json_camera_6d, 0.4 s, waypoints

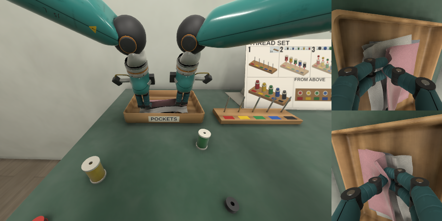R 57 -41 444, -1 53 85, -1 85 -53, 0, tips 0 -5 146, 12 3 147, -12 4 148. L -74 -32 433, 2 53 85, 0 -85 53, 0, tips 0 3 141, 12 -7 145, -12 -6 144. Base. Head 3 32. Camera 258, 0 -85 -53
{"right": {"position": [0.057, -0.041, 0.444], "rotation": [1.000, 0.014, 0.006, -0.009, 0.850, -0.527], "gripper": 0.000, "thumb": [0.000, -0.005, 0.146], "index": [0.012, 0.003, 0.147], "middle": [-0.012, 0.004, 0.148]}, "left": {"position": [-0.074, -0.032, 0.433], "rotation": [-1.000, 0.007, 0.017, 0.003, -0.848, 0.530], "gripper": 0.000, "thumb": [0.000, 0.003, 0.141], "index": [0.012, -0.007, 0.145], "middle": [-0.012, -0.006, 0.144]}, "base": [0.000, 0.000, 0.000], "head": [0.054, 0.560]}

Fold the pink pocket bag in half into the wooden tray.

{"right": {"position": [0.057, -0.040, 0.442], "rotation": [1.000, 0.013, 0.007, -0.008, 0.852, -0.523], "gripper": 0.000, "thumb": [0.000, 0.021, 0.130], "index": [0.012, -0.018, 0.136], "middle": [-0.012, -0.018, 0.136]}, "left": {"position": [-0.074, -0.031, 0.432], "rotation": [-1.000, 0.007, 0.016, 0.003, -0.847, 0.531], "gripper": 0.000, "thumb": [0.000, -0.012, 0.133], "index": [0.012, 0.008, 0.137], "middle": [-0.012, 0.007, 0.138]}, "base": [0.000, 0.000, 0.000], "head": [0.054, 0.560]}
